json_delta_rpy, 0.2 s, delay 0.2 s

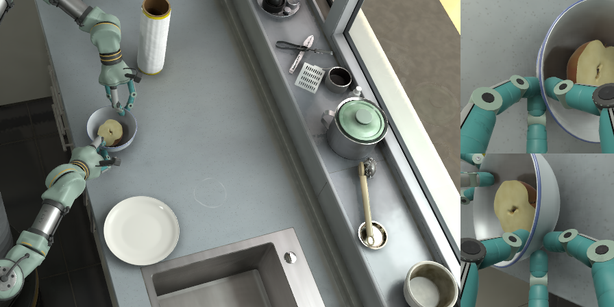R 336 384 50, -8 81 -58, 5 -57 -82, 12, tips 0 -15 146, 11 9 145, -11 8 145. L 325 524 56, 45 -34 -83, 23 -85 47, 0, tips 0 14 144, 6 1 145, -3 -2 145. Camera 827 -434 1738, -9 51 -86, 89 43 16

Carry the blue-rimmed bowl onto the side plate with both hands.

{"right": {"position": {"x": 0.6, "y": -1.2, "z": 12.2}, "grip": 0.00, "thumb": {"thumb_x": 0.0, "thumb_y": 1.1, "thumb_z": -0.7}, "index": {"index_x": -1.6, "index_y": -1.0, "index_z": -0.9}}, "left": {"position": {"x": 0.8, "y": -0.2, "z": 12.2}, "grip": 0.18}}
